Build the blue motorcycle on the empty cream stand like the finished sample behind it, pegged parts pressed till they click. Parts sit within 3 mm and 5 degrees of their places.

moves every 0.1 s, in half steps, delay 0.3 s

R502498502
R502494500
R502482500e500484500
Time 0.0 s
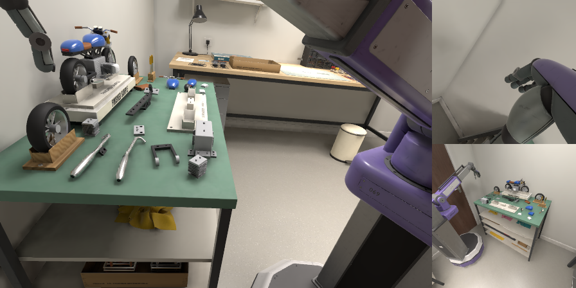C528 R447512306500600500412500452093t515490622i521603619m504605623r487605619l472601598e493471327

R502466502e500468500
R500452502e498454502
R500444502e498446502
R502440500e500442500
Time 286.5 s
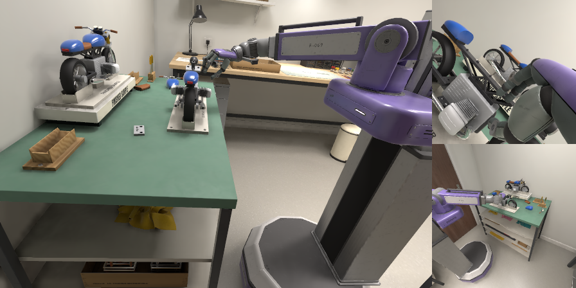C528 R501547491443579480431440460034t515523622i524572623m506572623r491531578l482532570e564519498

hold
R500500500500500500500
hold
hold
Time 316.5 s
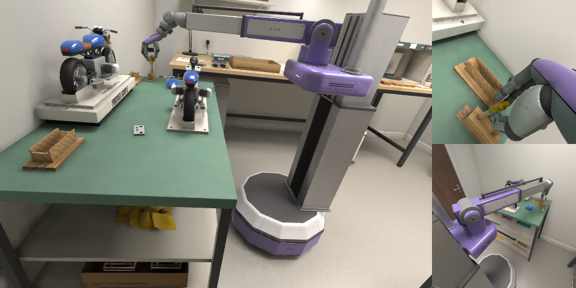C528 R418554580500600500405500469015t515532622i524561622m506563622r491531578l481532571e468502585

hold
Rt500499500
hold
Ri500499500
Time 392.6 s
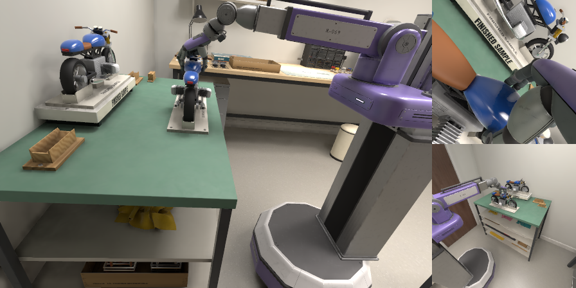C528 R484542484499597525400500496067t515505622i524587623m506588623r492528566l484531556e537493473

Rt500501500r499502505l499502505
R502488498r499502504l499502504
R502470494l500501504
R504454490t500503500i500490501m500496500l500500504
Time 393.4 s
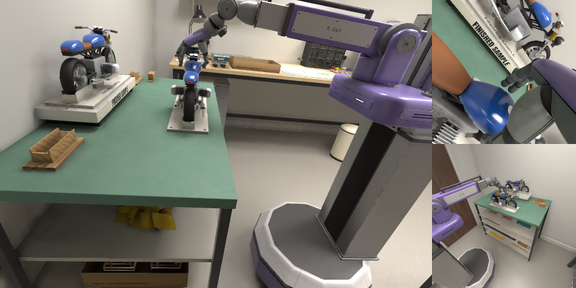C528 R484537482499597525400500496075t515502622i524591622m506592623r491531578l482532569e537489472

R526480501492500502500t500501500m500495500
R528482501494498498500t500502500
R530484503496496496500t499500500i500499500m500499500
R524494503498496494500t500505500i500496500m500497500r500500498l501500499
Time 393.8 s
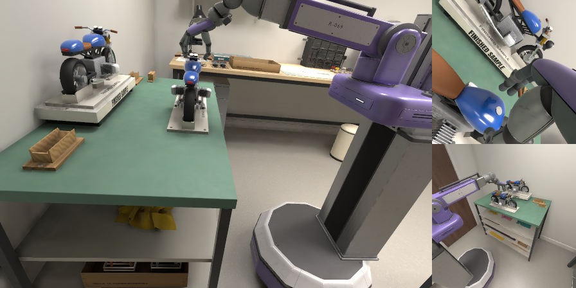C528 R487529481497598521400498497060t515509622i524583623m506585623r491531578l482532570e541483472

R516506501t500501500i500499500m501500500r500500499l501500500
R508516502t501503500i500499500m500498500
R502522502t500499500i500502500m500501500
R500522502t500499500
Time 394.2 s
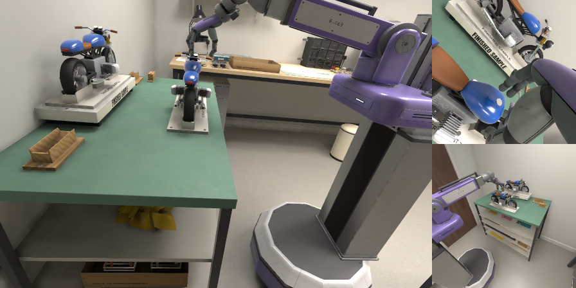C528 R492526481499598518400500495057t515511622i524582623m506582623r491531578l482532570e545480474

R502522500t500499500
R502520500
R502520500
R502522502
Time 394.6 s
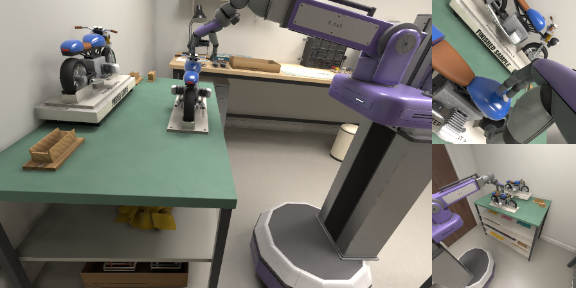C528 R493530481500598518400500495055t515512622i524582623m506582623r491531578l482532570e545484474

R502528502m501501501
R500530502
hold
Rm502501503
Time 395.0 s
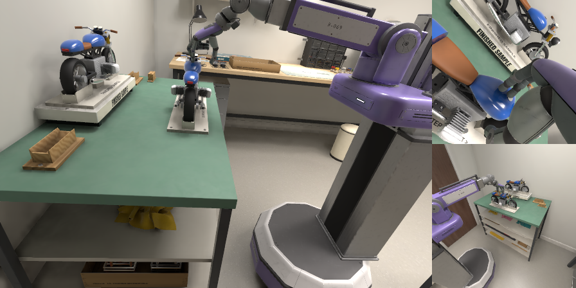C528 R493533481498598518400498495055t515512622i524582623m505582621r491531578l482532570e546486473

Rm503502504
hold
Rm503502505
R500516504
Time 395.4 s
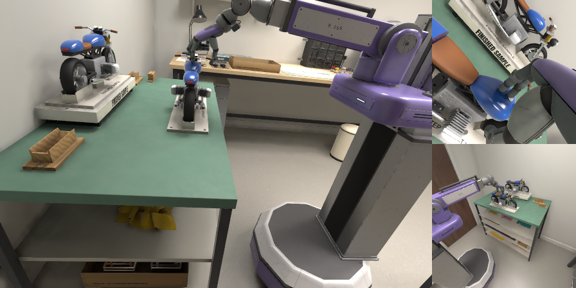C528 R493533481495598519400496495055t515512622i524582623m505581620r491531578l482532570e547487473

R500508502m503503504
R500500502m503503503
R500492502
R504478502
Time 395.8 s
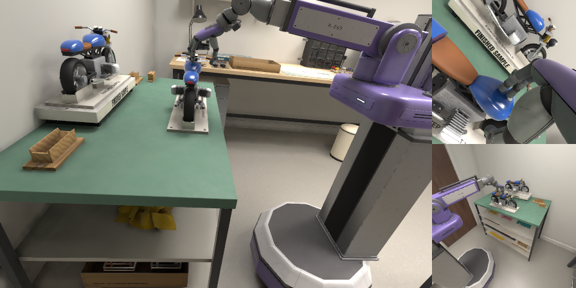C528 R493533481495598519400496495055t515512622i524582623m506582623r491531578l482532570e547487473

R510462502m500501500
R522448503t500496500i500504500m498503498
R534444503t500493500i500507500m498506498
R542440502t500491500i500509499m498508498
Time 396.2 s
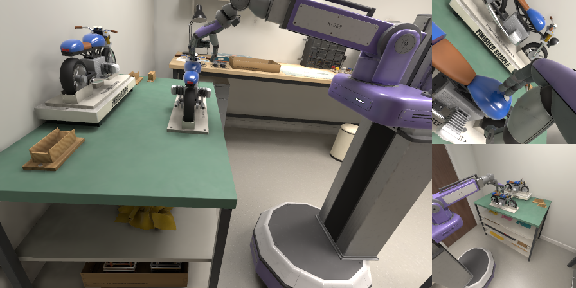C528 R494530481499598518400500495056t515512622i524582623m509584625r491531578l482532570e546484474

R544444502
R538452502
R530462503
R516478501
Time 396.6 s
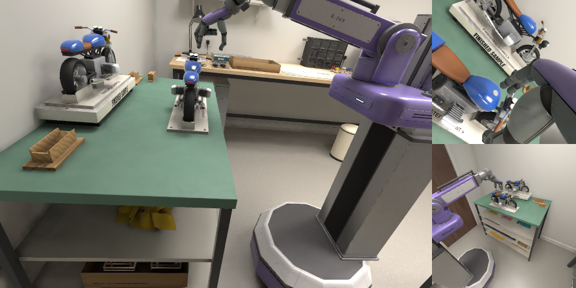C528 R500518482499598518400500495071t515505622i524590623m506591623r491531578l482532570e551475474

hold
hold
hold
hold
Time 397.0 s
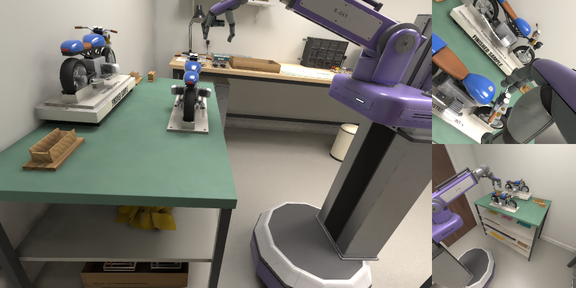C528 R505511482499598518400500495075t515503622i524592622m506593623r491531578l482532570e557469474

hold
hold
hold
hold
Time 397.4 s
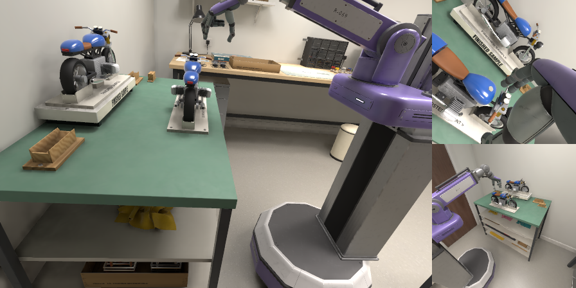C528 R505512482499598518400500495075t515503622i524592622m506593623r491531578l482532570e557469474

hold
hold
hold
hold
